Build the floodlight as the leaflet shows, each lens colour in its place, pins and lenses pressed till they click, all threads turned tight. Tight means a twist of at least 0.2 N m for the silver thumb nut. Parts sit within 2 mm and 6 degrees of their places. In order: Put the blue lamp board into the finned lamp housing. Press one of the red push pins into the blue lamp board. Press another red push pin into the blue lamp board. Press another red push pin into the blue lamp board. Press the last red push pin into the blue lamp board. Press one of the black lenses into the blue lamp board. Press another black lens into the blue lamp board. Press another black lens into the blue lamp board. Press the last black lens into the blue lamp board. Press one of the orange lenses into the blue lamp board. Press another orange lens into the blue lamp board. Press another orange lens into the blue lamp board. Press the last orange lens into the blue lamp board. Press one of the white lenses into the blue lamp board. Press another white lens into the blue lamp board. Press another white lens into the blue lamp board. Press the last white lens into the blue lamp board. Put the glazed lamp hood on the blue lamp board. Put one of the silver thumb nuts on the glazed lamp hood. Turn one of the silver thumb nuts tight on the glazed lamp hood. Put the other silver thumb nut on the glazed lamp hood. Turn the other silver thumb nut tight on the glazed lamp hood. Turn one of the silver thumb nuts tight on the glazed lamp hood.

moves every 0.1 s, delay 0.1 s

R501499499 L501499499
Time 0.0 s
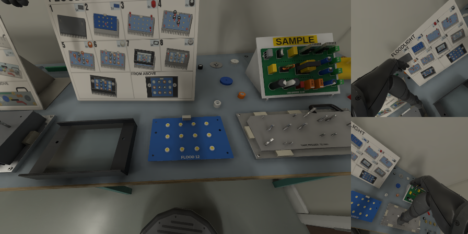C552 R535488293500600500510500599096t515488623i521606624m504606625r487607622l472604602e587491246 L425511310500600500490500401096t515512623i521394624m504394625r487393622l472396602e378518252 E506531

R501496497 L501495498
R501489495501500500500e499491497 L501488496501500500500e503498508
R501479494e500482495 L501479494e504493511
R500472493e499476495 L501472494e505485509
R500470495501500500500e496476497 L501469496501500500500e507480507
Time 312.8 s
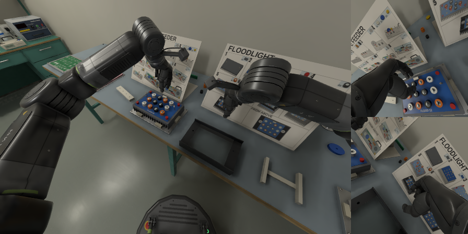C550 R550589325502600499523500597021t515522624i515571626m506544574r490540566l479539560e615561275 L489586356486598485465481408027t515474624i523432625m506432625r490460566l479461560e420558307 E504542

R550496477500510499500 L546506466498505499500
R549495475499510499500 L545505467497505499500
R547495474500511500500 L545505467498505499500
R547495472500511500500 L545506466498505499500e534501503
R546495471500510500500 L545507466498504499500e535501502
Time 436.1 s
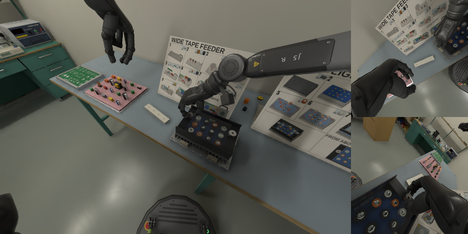C550 R514596327500600500404500527019t514531624i524564625m506566625r490543556l478542551e592515280 L458543336474591466454458422023t515472624i523434625m507434626r490459566l479460559e403521290 E504542

Rt502505499i499496499m500498499
R500499500500502500500
hold
hold
R500499499500501500500t501504499i499498499m500499500
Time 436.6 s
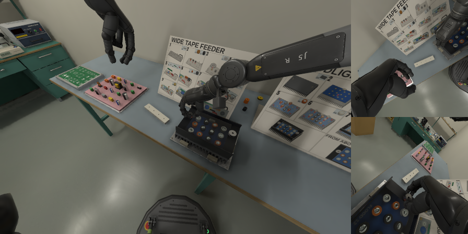C550 R514596327500600500409500541019t514531624i524564626m506565625r490543556l478542551e588507277 L458544336474591466454458422023t515472624i523434625m507434626r490459566l479460559e403521290 E504542

R501499499500502500500t500501500i500499500
R501499499500503500500t500499500i500501500m500501500
Rt500498500i500501500m500502500
R500499499500495500500t500498500i500502500m500502500
R500499500500485500500t500497500i500503500m500503500
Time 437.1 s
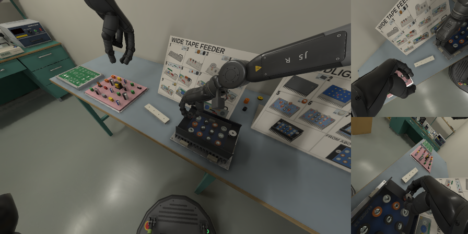C550 R514596327500600500410500543023t514529624i524566626m506567625r490543556l478542551e587506276 L458543336474591466454458422023t515472624i523434625m507434626r490459566l479460559e403521290 E504542

R501499500500469500500t500496500i500504500
R501499500500455500500r500499502l500499501
R501499500500448501500r500500504l501498505
R500499500500446501500t501499500r500499505l500499503
R499499499500445500500t501499500r500497505l501498504
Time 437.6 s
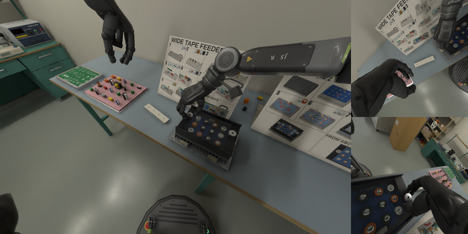C550 R514595327500600500402500478030t514525624i524570626m506570625r490543559l478540554e593525285 L458543336474591466454458422023t515472624i523434625m507434626r490459566l479460559e402521290 E504542

R499499499500445500500r500497504l501498503
R499499499500445500500r500498503
R500499499500446500500r500500502l500500502
R499499499500445499500r500500502e448507514
R500499499501446499500l500500501
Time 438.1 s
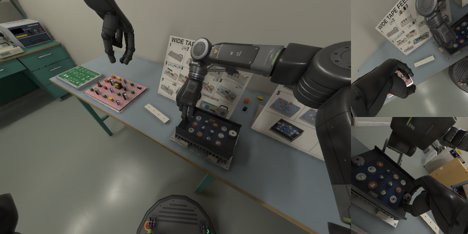C550 R514595328499600500462500407031t515524624i524570626m506570625r490540564l479538558e575537297 L458543336474591466454458422023t515472624i523434625m507434626r490459566l479460559e403521290 E504542

R499499498501445499500r500500502l500500501
R500499498501446499500
R500499498501446499500e470491499
R500499498501446499500
R500499498500445499500
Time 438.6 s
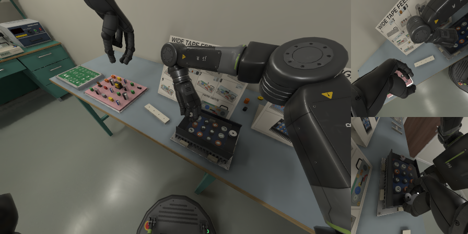C550 R513596327499600500554501416031t515524624i524570626m506570625r490540566l478539559e556536300 L458543336474591466454458422023t515472624i523434625m507434626r490459566l479460559e403521290 E504542

R500499498500446499500l501500501
R501499499500446500500e501482495
R501499498500446500500e503470489
R501499498500446500500
R501498497500446500500
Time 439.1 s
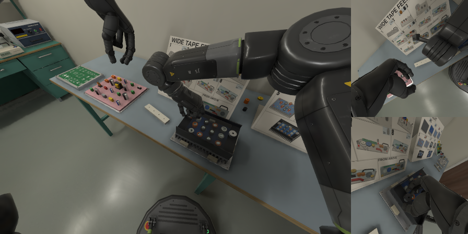C550 R513596327500600500600500497031t515524624i524570626m506570625r490540567l479539560e554527297 L458544336474591466454458422023t515472624i523434625m507434626r490459566l479460559e403521290 E504542

R501498498500447500500e527485492
R502499498500446500500e535492493
R502499498500447500500
R502500498500447500500
R501498499500446501500
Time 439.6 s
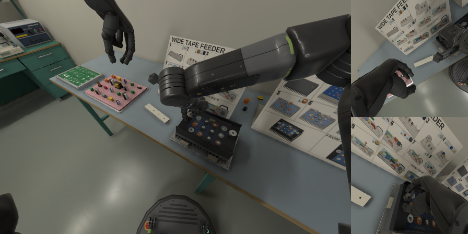C550 R513595327500600500561500579031t515524624i524570626m506570625r490540567l479539560e568520293 L458543336474591466454458422023t515472624i523434625m507434626r490459566l479460559e403521290 E504542

R501499499500446501500
R502499499500446500500e551511484
R502499499500447500500
R502499499500450501500
R502500500500454501500
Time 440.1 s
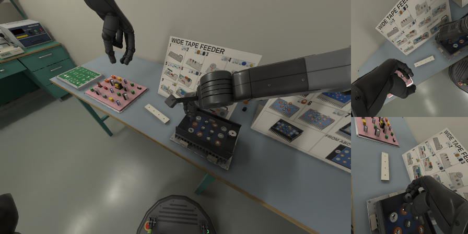C550 R513596327501600500471500596031t515524624i524570626m506570625r490540567l479539560e593525286 L458544337474591466454458422023t515472624i523434625m507434626r490459566l479460559e403521290 E504542

R502499501500459501500
R501498501500466501500e513509494
R500499500500477501500
R500499500500489500500
hold
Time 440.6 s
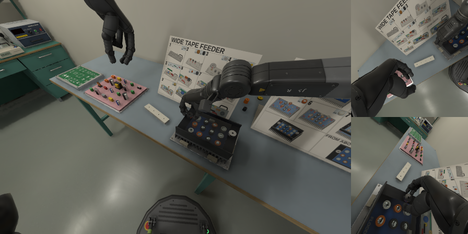C550 R514596327500600500423500564031t515524624i524570626m506570625r490540567l479539560e603530281 L458544336474591466454458422023t515472624i523434625m507434626r490459566l479460559e403521290 E504542

hold
hold
R501500499500499500500t500504500i500494500m500495500
R501500499500498500500
R501499499500497500500t500504500i500494500m500495500
Rt500504501i500498500m500499500
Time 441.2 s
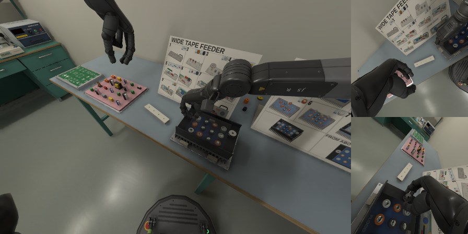C550 R514596327500600500421500562023t515527624i524566626m506566626r490540567l479539560e604531281 L458544336474591466454458422023t515472624i523434625m507434626r490459566l479460559e403521290 E504542

R501499499500503500500t500503500
R500499498500509500500t500504500
R500499498500517500500t500503499i499495499m500496499r500500499l500501499
R500499498500526499500t501507498i499493498m500494498r500500497l500501498
R500499499500536499500t501510497i499491498m500492497l501500497e487498509
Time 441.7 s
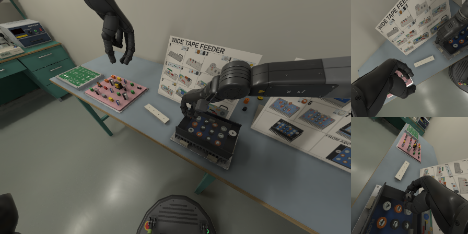C550 R514596327500600500432500573020t515530624i524565626m506566626r490540566l479539559e603530281 L458544336474591466454458422023t515472624i523434625m507434626r490459566l479460559e403521290 E504542

R500499499500543500500r500500497l501500497
R500499499501549500500t502509497r500500497
R500499499501553500500i498493498r500500497l500500498
R500499499500555500500m500494498r500500497l500500498e450486518
R500499499500555500500r500500497l500500498
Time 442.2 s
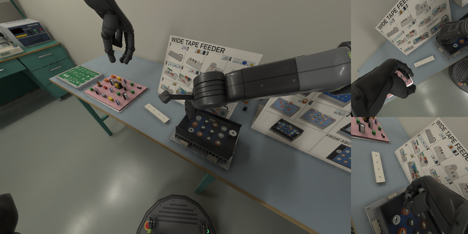C550 R513595327500600500507500600018t515531624i524563626m506564625r490540561l479539555e590526288 L458543336474591466454458422023t515472624i523434625m507434626r490459566l479460559e403521290 E504542

R500499499500555499500
R500499499500555499500m500495498r500501497l500501498e450496511
R500499499500554500500
R500498499500555500500
R500499499500555500500r499501499l500501499e465507506
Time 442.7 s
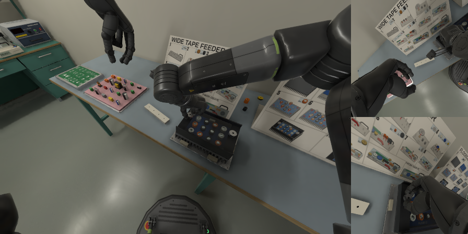C550 R513596327500600500586500551018t515530624i524563626m506564625r490540557l479540552e566523294 L458543336474591466454458422023t515472624i523434625m507434626r490459566l479460559e403521290 E504542

R500499499500554500500
R500498499500555500500
R500499500500555500500r500502499l500501499e490529510
R501499500500548500500
R501499499500538501500
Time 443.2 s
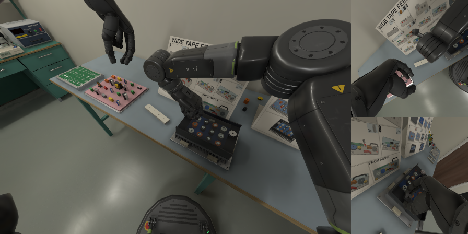C550 R513596327501600500591499459018t515531624i524564626m506565625r490542556l478542551e553530298 L458544336474591466454458422023t515472624i523434625m507434626r490459566l479460559e403521290 E504542

R501498499500523501500
hold
R500499498500502500500
Rt505509498
hold
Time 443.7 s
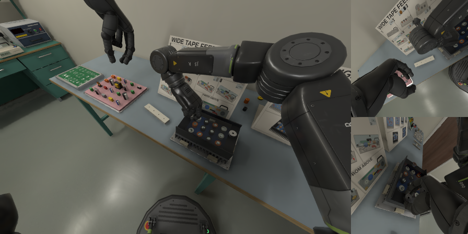C550 R513596327501600500576499435018t514531624i524563626m506565625r490543556l478542551e553534299 L458543336474591466454458422023t515472624i523434625m507434626r490459566l479460559e403521290 E504542

Rt503506499i499496499m500496499
R500499499500500501500t500502500i500499500m500499500
R500500499500501501500t499500500i500501500m500501500
R500500499501502501500t499499500i500501500m500502500
Rt500498500i499502500m500502500
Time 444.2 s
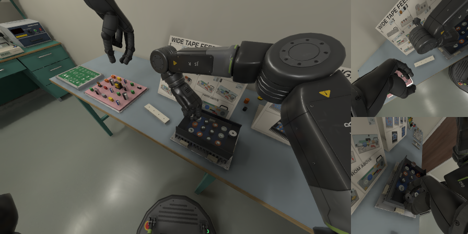C550 R513596327500600499575499434021t514530624i525565626m507566626r490543556l478542551e553535299 L458543336474591466454458422023t515472624i523434625m507434626r490459566l479460559e403521290 E504542

R501499499500502500500t500497500i499502500m500503500
R501499499500500500500t500496500i499506499m500504500r500499502l500499501
R501500499500493500500t501496500m500502500r500497503l501498505
R501499499500482500500i500503499r500498506l500499503
R501499498500468500500r500499504l501499506
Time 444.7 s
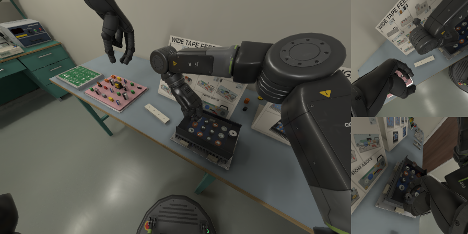C550 R513596327500600500578500438030t514525624i524571625m507570626r490541559l478540554e553535299 L458543336474591466454458422023t515472624i523434625m507434626r490459566l479460559e403521290 E504542

R501499498500457501500t501499500i500499500l501499504e502481495
R501499498500451501500r500500502e503469489
R501498498501452500500m500501500r500500502l500500502
R501499498500461500500r500500502l500500502
R501499499500472500500r500500502e511492496
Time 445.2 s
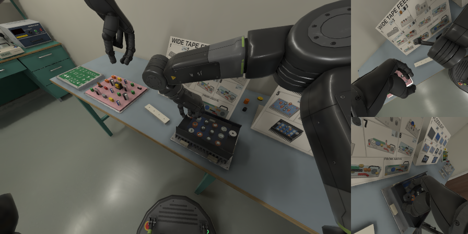C550 R513596327500600500600500509031t515524624i524570625m507570626r490540563l479540559e555525296 L458544336474591466454458422023t515472624i523434625m507434626r490459566l479460559e403521290 E504542

R501499500500485500500r500500502
hold
Rr500500501
hold
Ri500499500m500499500
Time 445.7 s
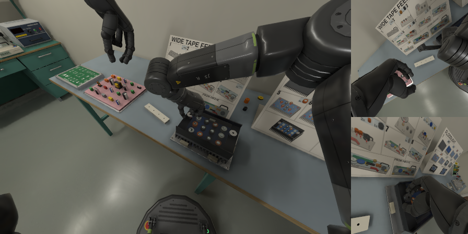C550 R513595327500600500596500528031t515524624i524570625m506570625r490540566l479539560e558522294 L458543336474591466454458422023t515472624i523434625m507434626r490459566l479460559e403521290 E504542

Rt500506500i500494500m500493500
R501499499500499500500t500511500i500488500m500488500
R501499499500498500500t500511500i500488500m500489500
R501499499t500502499i499499499m500498498l500500499
R500500499500498501500t502515494i498496497m499494495r500501498l500500498
R500500499500498500500t503527488i497490495m499488493r500500497l501500497
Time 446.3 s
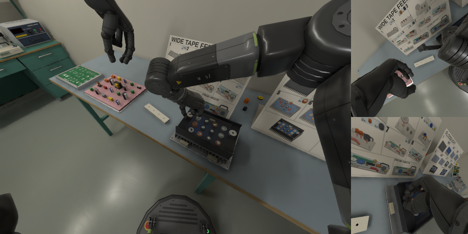C550 R513595327500600500596500529019t515529625i525563626m507564627r490540566l479539560e558522294 L458543336474591466454458422023t515472624i523434625m507434626r490459566l479460559e403521290 E504542

Rt504529487i498486495m499486493
R501498499500501500500t504529488i498484495m499484494r500500497l501501497
R501498499500504501500m499484493r500500497
R501498499500507501500l500500498
R501498499501511500500r500500497l500500498
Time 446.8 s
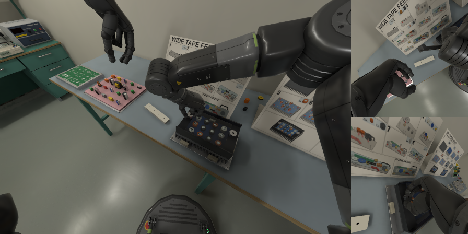C550 R513596327500600499596500529017t515532623i524563625m505564625r490540561l479540555e558522294 L458543336474591466454458422023t515472624i523434625m507434626r490459566l479460559e403521290 E504542

R501498499500516500500
R501499499500518500500t505530487r500501497l500501498
R501499499500519500500
R501498499500519500500
R501498499500520500500t508529487r499501499l500501498
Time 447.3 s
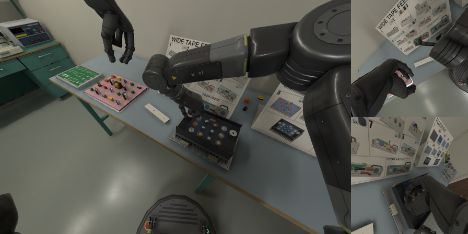C550 R513596327500600500600500503016t511532623i525563625m505564625r490541558l479541553e555524295 L458543336474591466454458422023t515472624i523434625m507434626r490459566l479460559e403521290 E504542

R501498498500519500500e497514506
R502498498500519500500t510529487r500501499
R502498499500519500500
R502498499500520500500t511529488i496485494r500501499e500513504
R501499498500519500500
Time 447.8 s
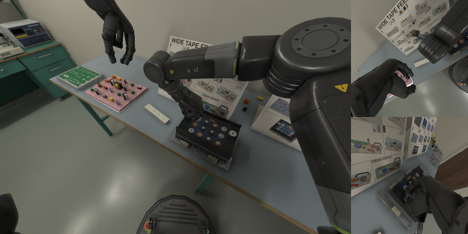C550 R513596328500600500595500470016t511532623i525562625m505563625r490542556l478542551e553530298 L458544336474591466454458422023t515472624i523434625m507434626r490459566l479460559e403521290 E504542

R502499498500519501500
R501498498500519500500t512530487
R501498498500519500500
R501499498500514500500
hold
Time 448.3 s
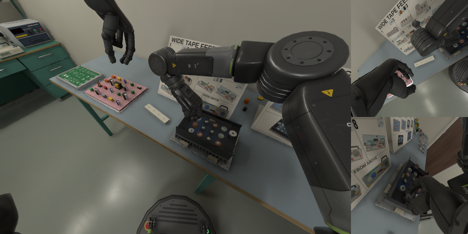C550 R514596327500600500580499440016t510532623i524562625m505563625r490543556l478542551e553534299 L458544336474591466454458422023t515472624i523434625m507434626r490459566l479460559e403521290 E504542

Rt514531487m500485494
hold
hold
R500498498500494500500t510521493i498491497m500490496
R500499498500486500500t502505499i499498499m500498499
R499499498501476501500t500499500i500501500m500501500
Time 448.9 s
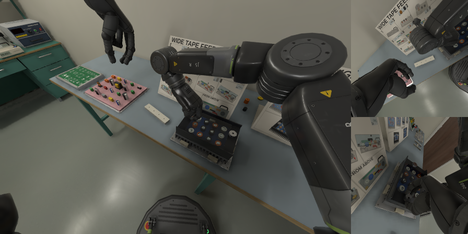C550 R514596327500600499579499438016t510531623i524562625m505563625r490543556l478542551e554535299 L458544336474591466454458422023t515472624i523434625m507434626r490459566l479460559e403521290 E504542

R499499498501468501500t499499500i500501500m500502500
R500499498500463500500t499499500i500501500m500502500e499478493 Le501501501
R500499499500463500500t499498500i500501500m500502500e500473490
R500498499500466500500t501494500i500505500m500505500r500499502l500499501
R501499498500472500500t503495500i499506500r500497503l501497503
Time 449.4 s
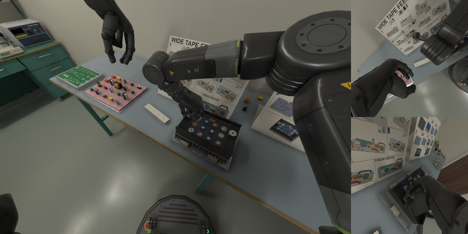C550 R513596327500600500599500487022t510529624i524566625m505566625r490543556l478542551e554527297 L458543336474591466454458422023t515472624i523434625m507434626r490459566l479460559e403521290 E504542

R501499499500483500500t504496500m501502500r500498506l500499504
Ri499501500r500499504l500499503
Ri500499500m501500500r500500503l500500506
Rt501500501r500500502
Rr500500502
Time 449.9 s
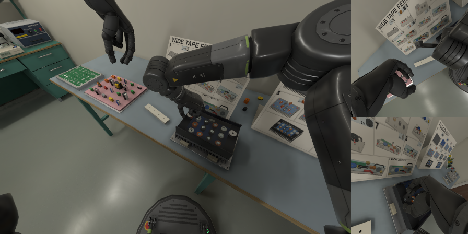C550 R513596327500600500599500514032t514524624i523571625m506569625r490540562l478540556e556524296 L458544336474591466454458422023t515472624i523434625m507434626r490459566l479460559e403521290 E504542

Rt501504500i500496500m500495500r500500504l501500501
R502499499500499500500t501510500i500490500m500489500
R502499500500498500500t500512500i500489500m500488500
Rt500501499i500500499m500500499
R500499499500498501500t501511496i499498498m499497497r500501498l500500499
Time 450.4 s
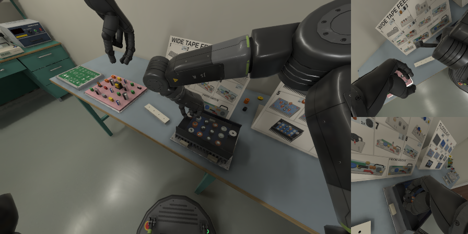C550 R514596327500600499599500515019t515529625i524564626m507564626r490540566l479539559e556524295 L458544336474591466454458422023t515472624i523434625m507434626r490459566l479460559e403521290 E504542

R499500499500498501500t503524490i498492496m499491494r500500497l500500497
Rt503529487i498486495m499486493r500500497
R501498499501501500500t503527488m500486493r500500497
R501498499501503500500t502520493i498488497m500487496r500500497l501501498
R501498500500506500500t501518494i498489497m500489496r500500497l501501498
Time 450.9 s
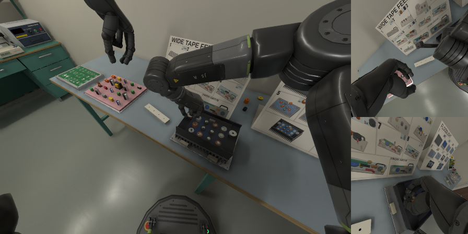C550 R513596327500600500599500517017t516533623i524565624m506564624r490540563l479540557e557524295 L458544336474591466454458422023t515472624i523434625m507434626r490459566l479460559e403521290 E504542

R501498500500510500500r500500497l501501498
R501499499500514500500r500500497l500500498
R501499499500517500500
R501499499500519500500t504520493i499491497r500501498l500500498
R501498499500519500500t506523492i498490497m500487495e498513505
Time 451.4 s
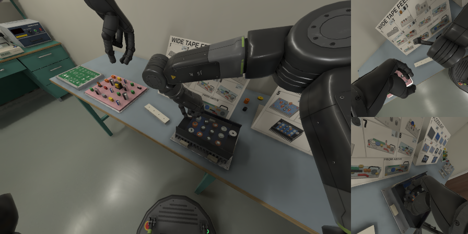C550 R513596328500600500600500498017t513531623i524563625m506564625r490540559l479540553e555526296 L458544336474591466454458422023t515472624i523434625m507434626r490459566l479460559e403521290 E504542

R501498498500519500500t507526489i498489496m500485493l500501498
R501499498500519500500t509529488i497487495m499483492r499501499
R501499498500520500500e498510503
R501498498500520500500t512529488r499501499
R501498497500519501500t514529488i498489496r500501499
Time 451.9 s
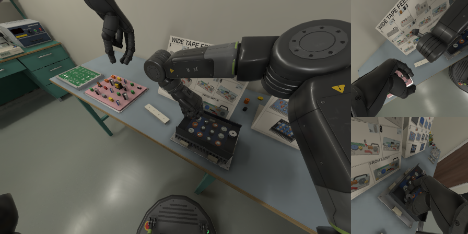C550 R514596328500600500594500465016t508532623i524561624m506565625r490542557l478541551e553531298 L458544336474591466454458422023t515472624i523434625m507434626r490459566l479460559e403521290 E504542

R500498497500519501500
R501498497500520500500t516529487r500501499
R502499500500516500500i497486495
hold
Rt516528488i496484495m500488495
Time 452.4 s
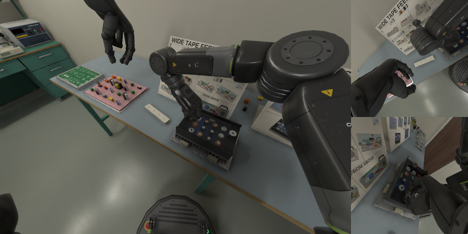C550 R513596327500600500578500437014t509533623i525563625m505561624r490543556l478541551e553534299 L458543336474591466454458422023t515472624i523434625m507434626r490459566l479460559e403521290 E504542

hold
hold
Rt513521492i497487495m500491496 L494499506
R503498501t505508498i499496499m500497499 L487499514
Rt500499500i500501500m500501500 L480499521
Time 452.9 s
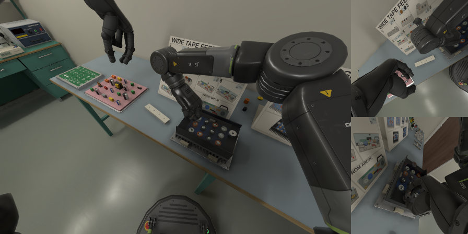C550 R513596327500600499577500436014t509533623i525563625m505561624r490543556l478541551e553534300 L456544338474591466454458422023t515472624i523434625m507434626r490459566l479460559e403521291 E504542

Ri500502500m500501500 L479498522
R502497500t501499500i500502500m500501500 L480498520
R502496500t502499500i500503500m500501500 L485499515
R502493499t503494500i500506500m500505499r500499501l500499501 L492499508
R501489499t505490501i499506500m501509500r500499502l501498503e496490497
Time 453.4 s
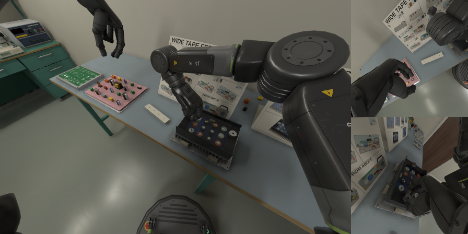C550 R514595328500600499577500436021t508529623i525567625m505565625r490543556l478541551e554534299 L447544348475591466454458422023t515472624i523434625m507434626r490459566l479460559e404523292 E504542

R499478496500495500500t506491501i499504500m501509500r500498506l501498505e493478492 Le501500501
R497468493501491500500t504496501m501504501r500499504l500499504e491470489
R495465488500488500500e492468486
R493469485500488500500r500498503l500500502e492471486 Le501498499
R491474483500488500500r500498503e492476487
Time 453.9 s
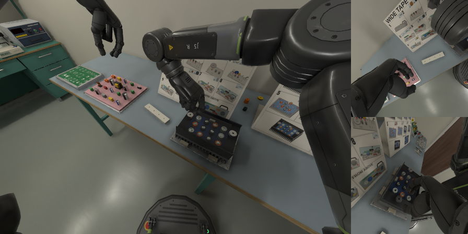C550 R512582324500600500584500446036t515521624i524572625m506573625r490541561l478539556e551522295 L446543348474591466454458422023t515472624i523434625m507434626r490459566l479460559e404523292 E504542

R490477482500487500500r500499503l501500502e494480488
R490482482500487500500e495484490
R491485483500488500500r500501501l500500502
R494490487500488500500r500501501l500500502
R496493491500489500500r500501501
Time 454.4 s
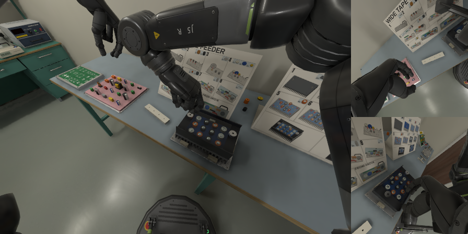C550 R507573316500600500594500465036t515521624i524572625m506572625r490540565l478539559e549512289 L446544348474591466454458422023t515472624i523434625m507434626r490459566l479460559e404522291 E504542

R499496495499493500500
Rr500500501
R501499499
hold
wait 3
L502498499
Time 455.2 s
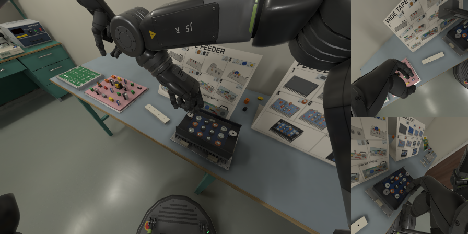C550 R506572315500600499596500473036t515521624i524572625m506572625r490540566l478539560e548511288 L446544348474591466454458422023t515472624i523434625m507434626r490459566l479460559e404522291 E504542

hold
hold
hold
R514503496501495500500t501502500i499499500m500499500
R528506493501490501500t501509499i499496500m500496499r500500498l501500498e525488493
R542509489500486501500t501503500i500499500m500499500r500501500l501500500e536482487
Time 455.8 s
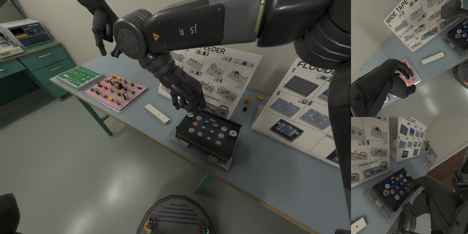C550 R509573314500600500597500478034t515522624i524572625m506572625r490540566l478539560e550510288 L447544349474591466454458422023t515472624i523434625m507434626r490459566l479460559e405522291 E504542

R549510487500484500500t501509498i500496499m500496499r500501498l500500498e543486486
R552512487500482500500t499496501i500501501m500501501r500500501l500500501e549494488
R552513488500481500500i500502501e548493483
R551513488500482500500t499494501e545490478
R549513487500483499500e544496479
